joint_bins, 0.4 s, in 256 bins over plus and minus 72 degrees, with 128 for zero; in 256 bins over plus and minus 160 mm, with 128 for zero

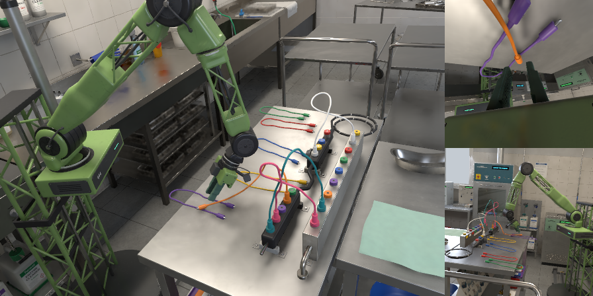R joints 10 47 120 159 -47 -7, 599 -154 52, -56 -17 -81, 28 -96 0, 28. Torso joints 774. Base. Camera 790 -1072 829, -11 84 -53, 99 6 -12

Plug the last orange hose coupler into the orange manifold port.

130 130 133 125 139 131 70 128 128 128 128
